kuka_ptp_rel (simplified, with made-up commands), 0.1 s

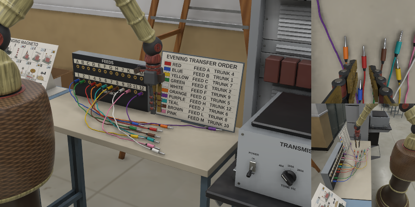R joints 17 43 24 80 -3 31 62, 641 -191 108, 0 -3 -100, -97 -24 0, 23. Torso joints 425. Base. Camera -649 -1320 803, 70 61 -36, 65 -76 -1

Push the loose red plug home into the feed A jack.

PTP_REL {A1 -0.23, A2 1.45, A3 0.51, A4 -0.70, A5 -0.17, A6 -1.26, A7 0.42}
